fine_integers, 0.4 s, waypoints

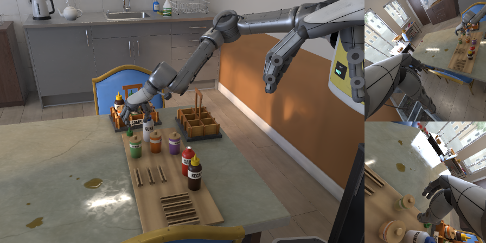R 776 -309 162, 5 -22 -97, 97 23 0, 52, tips 13 17 134, 26 85 135, 7 84 135, -11 44 71. L 454 400 589, 0 0 -100, -91 42 0, 104, tips 9 10 133, 25 -112 135, 7 -113 135, -11 -113 131. Base. Camera 694 829 763, -8 -88 -47, -100 8 1
77631,-30884,16194,18310,23234,-2151,5158,1306,1679,13378,2565,8466,13533,696,8447,13524,-1067,4362,7108,45420,40041,58906,16918,-26449,12,10370,876,996,13308,2489,-11244,13485,651,-11257,13531,-1133,-11316,13131,0,0,0

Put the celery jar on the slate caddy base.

78510,-28703,13097,17699,23131,-2525,5172,1308,1759,13396,2563,8471,13530,657,8414,13481,-1069,4361,7118,45343,40027,58921,16915,-26451,24,10370,877,991,13309,2492,-11246,13485,653,-11257,13531,-1133,-11317,13131,-1,-10,2
